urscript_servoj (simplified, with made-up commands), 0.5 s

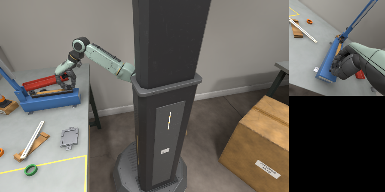R joints -55 -1 122 13 -86 -20, 287 403 920, 0 -1 -100, 22 98 0, 18, tips 20 37 149, 30 73 150, 8 74 149, -13 49 71. Torso joints 704. Base. Camera -605 271 1508, 72 -27 -65, -35 -94 0
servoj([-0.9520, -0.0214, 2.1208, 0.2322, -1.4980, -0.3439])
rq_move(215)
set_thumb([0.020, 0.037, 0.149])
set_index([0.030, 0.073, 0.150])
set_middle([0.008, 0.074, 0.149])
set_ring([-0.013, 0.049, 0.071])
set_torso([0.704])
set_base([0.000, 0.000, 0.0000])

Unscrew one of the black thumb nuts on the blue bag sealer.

servoj([-0.8169, 0.1649, 1.8981, 0.6451, -1.8115, -1.0699])
rq_move(248)
set_thumb([0.021, 0.057, 0.142])
set_index([0.029, 0.063, 0.147])
set_middle([0.007, 0.066, 0.146])
set_ring([-0.014, 0.051, 0.067])
set_base([0.000, 0.000, -0.0004])
